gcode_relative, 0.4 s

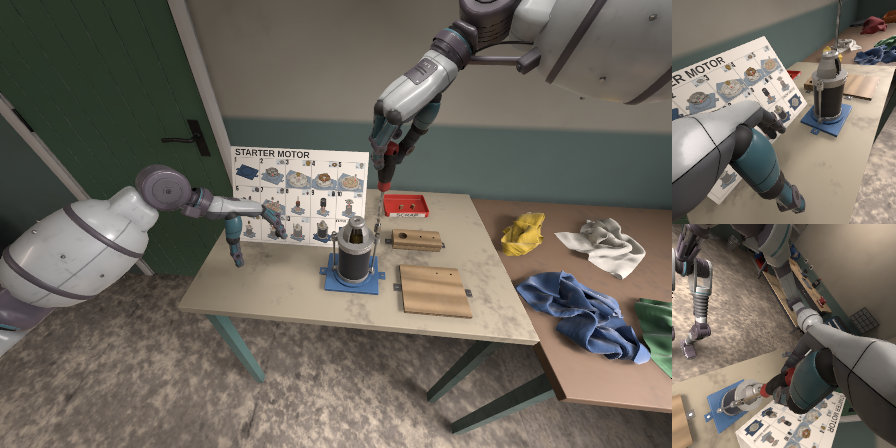R 642 -53 381, 12 14 -98, -56 83 5, 12, tips 22 36 153, 23 81 154, 9 56 79. L 620 245 125, -18 -25 -95, -81 58 0, 111, tips 21 8 153, 34 -123 155, 9 -124 154. Base. Camera 207 9 612, 72 7 -69, 9 -100 0

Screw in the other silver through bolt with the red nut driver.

T1 G91 G1 X0.0 Y0.0 Z0.0 A0.0 B0.0 C0.0 S0.4
T2 G91 G1 X0.0 Y0.0 Z0.0 A0.0 B0.0 C0.0 S110.9
